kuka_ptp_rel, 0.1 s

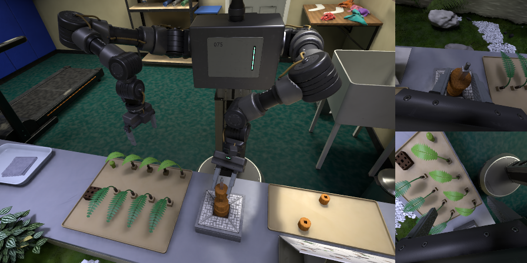R joints 124 50 -129 133 -68 7 -79, 397 -339 271, 0 0 -100, -92 40 -1, 110. L joints 100 -3 -126 108 -53 -50 1, 569 -9 202, 72 -21 -66, -28 -96 -1, 44. Torso joints 777. Base. Camera 993 24 845, -73 -17 -66, -17 98 -7

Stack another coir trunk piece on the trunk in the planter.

R: PTP_REL {A1 0.03, A2 -0.06, A3 0.03, A4 0.06, A5 -0.01, A6 0.03, A7 0.11}
L: PTP_REL {A1 -2.02, A2 0.62, A3 0.30, A4 -1.00, A5 0.96, A6 -1.23, A7 -2.29}
L: GRIP(34.5)
